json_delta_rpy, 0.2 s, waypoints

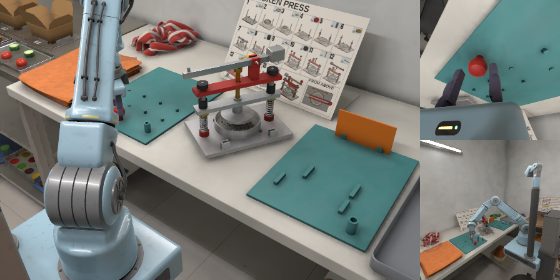R 444 385 904, 0 0 -100, 48 87 0, 48. Base. Camera -245 -541 1580, 62 52 -59, 63 -78 -2

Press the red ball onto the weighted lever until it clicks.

{"arm": {"position": {"x": -1.3, "y": -2.7, "z": -15.0}, "rotation": {"roll": -0.1, "pitch": 0.0, "yaw": 0.0}}, "base": {"forward": 0.0, "left": -0.1, "turn_left": 0.0}}
